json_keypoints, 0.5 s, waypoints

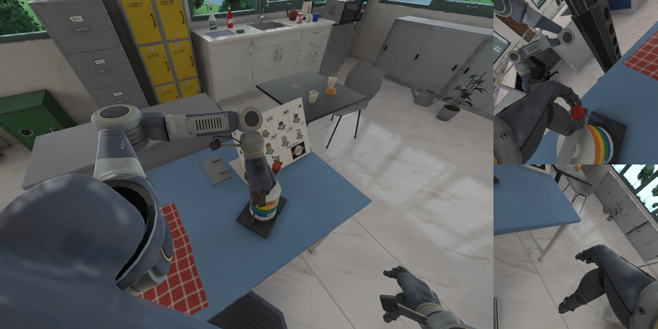R 353 -267 902, 0 1 -100, 100 0 0, 96, tips 15 -12 123, 21 102 125, 4 107 125, -12 107 122, -28 105 102. L 374 170 1021, 0 0 -100, 67 74 0, 23, tips 15 -27 124, 24 -64 125, 7 -67 125, -10 -43 56, -22 -42 51. Base. Head 30 48. Camera 101 40 1511, 58 33 -75, 50 -87 0
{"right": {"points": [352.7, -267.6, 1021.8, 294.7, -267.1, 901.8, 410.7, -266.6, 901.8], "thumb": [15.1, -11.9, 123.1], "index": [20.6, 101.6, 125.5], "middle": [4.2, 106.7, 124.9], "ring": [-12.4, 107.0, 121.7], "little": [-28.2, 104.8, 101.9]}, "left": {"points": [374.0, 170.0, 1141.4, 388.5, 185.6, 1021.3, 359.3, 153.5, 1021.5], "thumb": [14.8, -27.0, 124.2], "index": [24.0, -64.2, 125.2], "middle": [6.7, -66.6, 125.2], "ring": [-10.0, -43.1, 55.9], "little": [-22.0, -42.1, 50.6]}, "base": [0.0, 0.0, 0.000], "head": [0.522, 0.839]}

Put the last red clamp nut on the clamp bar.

{"right": {"points": [352.6, -267.5, 1022.0, 294.6, -267.0, 902.0, 410.6, -266.5, 902.1], "thumb": [15.0, -12.0, 123.4], "index": [20.9, 105.7, 123.4], "ring": [-12.5, 107.2, 122.1], "little": [-28.2, 104.9, 101.2]}, "left": {"points": [374.4, 170.7, 1140.8, 386.0, 178.0, 1020.7, 362.1, 161.7, 1020.9], "thumb": [15.9, -40.8, 120.3], "index": [22.1, -57.6, 123.6], "middle": [6.0, -59.4, 123.1], "ring": [-10.1, -43.3, 55.8], "little": [-21.6, -42.1, 50.6]}, "base": [0.1, -0.2, 0.000]}
